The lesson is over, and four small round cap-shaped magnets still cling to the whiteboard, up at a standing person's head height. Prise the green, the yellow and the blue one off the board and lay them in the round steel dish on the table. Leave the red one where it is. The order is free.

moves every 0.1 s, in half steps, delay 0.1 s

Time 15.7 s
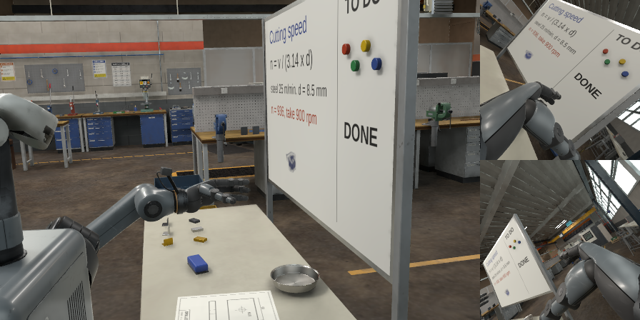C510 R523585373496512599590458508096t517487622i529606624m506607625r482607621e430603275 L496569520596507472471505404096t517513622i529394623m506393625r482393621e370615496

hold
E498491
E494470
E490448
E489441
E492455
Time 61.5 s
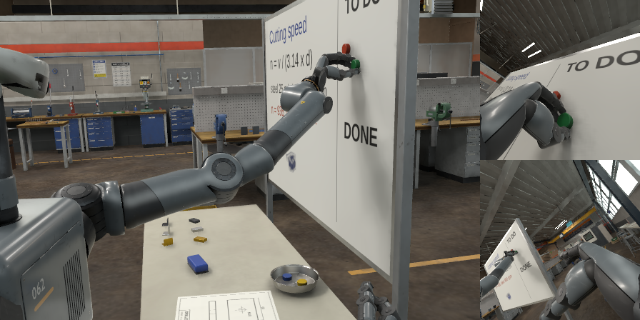C510 R523571373496512599590458508096t517487622i529606623m506607625r482607621e430589275 L581494565598499521517564425021t515478623i525437625m506442624r486457556e487550479

L496496499497498511500
L494494497497496517500
L486494497497494523500
L472494494501494524500
L462504490506496525500
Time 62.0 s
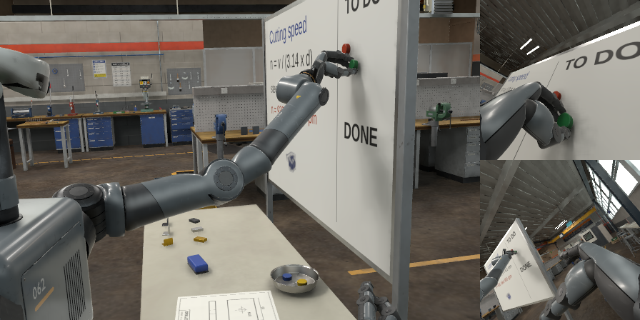C510 R523571373496512599590458508096t517487622i529606623m506607625r482607621e430589275 L579493565596513524511565424021t515477623i525437625m506442624r486457556e486553481

L456524490507498524500
L459550496508498523500
L466578503508498520500
L472596509507496518500
L475602511506496517500
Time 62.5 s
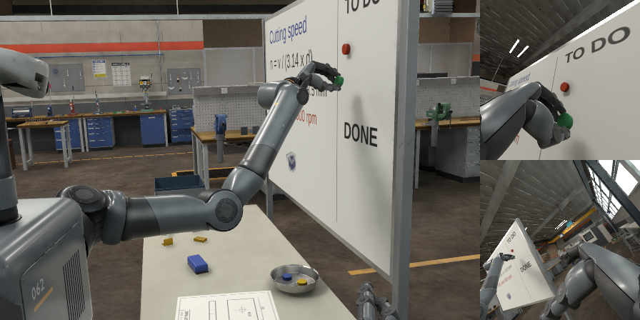C510 R523571373496512599590458508096t517487622i529606623m506607625r482607621e430589274 L568506564591530528498571430021t515477623i525437625m506442624r486457556e485569483

L476604510506498517500
L473602510507498516500
L473602510507498516500t507461485m500517490
L473604510506498517500
L475604509506498517500
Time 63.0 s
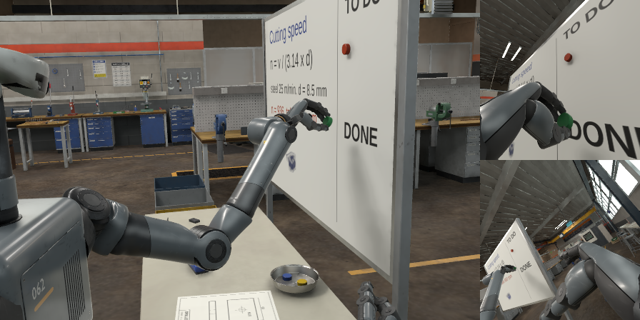C510 R523571373496512599590458508096t517487622i529606623m506607625r482607621e430589274 L560535566585542533489574434021t516478623i525437625m506442624r486457556e477591484

L475604509506498517500
L475602508506498517500
L475602508507498516500
L476602510507498516500
L476604510506498517500
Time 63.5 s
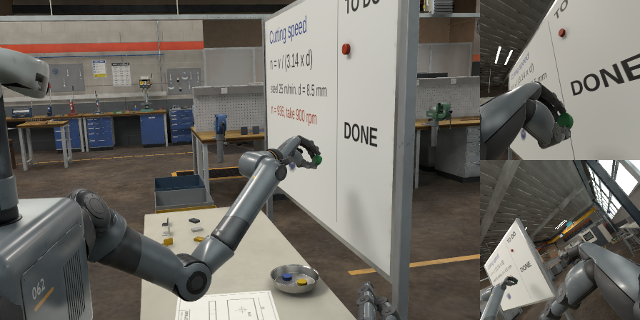C510 R523571373496512599590458508096t517487622i529606623m506607625r482607621e430589274 L553563569577552537479576438021t516478623i525437625m506443624r486457556e465608483

L475602508506496517500
L475604508506496517500
L476602507508498517500
L476604507508498517500
L476604510506498517500
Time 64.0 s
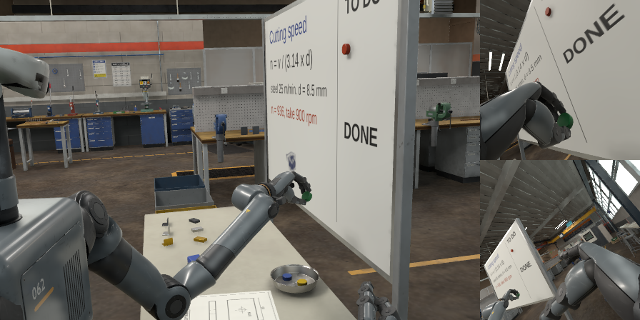C510 R523571373496512599590458508096t517487622i529606623m506607625r482607621e430589274 L545591571567560543469576443021t516478623i525437625m506443624r486457556e453620480

L476604510506498517500
L475604508507498516500
L475604508507498516500
L476602510506498517500
L476602510506496517500
